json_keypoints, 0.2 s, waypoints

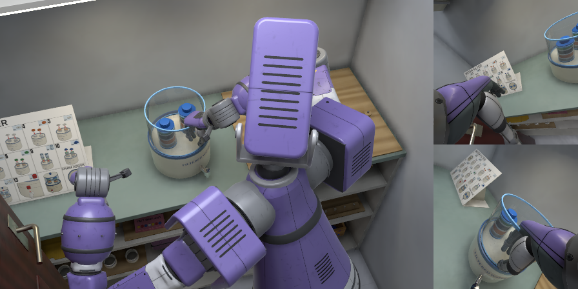R 452 -103 181, 4 1 -100, 99 12 4, 20, tips 15 29 125, 21 64 125, 4 64 125, -13 65 122. L 427 266 280, 0 1 -100, -100 10 0, 96, tips 15 13 123, 21 -106 124, 4 -106 125, -13 -107 122. Base. Camera -299 445 1307, 48 -40 -78, -67 -74 -3
{"right": {"points": [447.0, -103.7, 301.2, 432.2, -105.3, 180.5, 471.5, -100.4, 182.2], "thumb": [15.2, 29.5, 124.5], "index": [20.8, 63.9, 125.4], "middle": [4.4, 64.3, 125.0], "ring": [-13.0, 65.1, 121.6]}, "left": {"points": [426.3, 264.6, 400.0, 368.8, 271.4, 279.9, 484.3, 260.1, 280.1], "thumb": [14.9, 12.7, 122.7], "index": [20.8, -106.0, 123.9], "middle": [4.0, -106.5, 125.2], "ring": [-12.5, -106.9, 121.6]}, "base": [0.0, 0.0, 0.000]}

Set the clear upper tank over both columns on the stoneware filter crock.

{"right": {"points": [444.9, -104.0, 313.2, 431.8, -105.7, 192.3, 471.3, -100.7, 194.5], "thumb": [15.3, 29.6, 124.5], "index": [20.2, 64.8, 125.4], "middle": [4.6, 64.3, 125.0], "ring": [-12.9, 65.2, 121.6]}, "left": {"points": [426.3, 265.4, 400.6, 368.7, 271.3, 280.5, 484.1, 259.4, 280.6], "thumb": [14.9, 12.6, 122.7], "index": [21.7, -106.0, 123.6], "middle": [4.0, -106.2, 125.3]}, "base": [-0.1, 0.0, 0.000]}
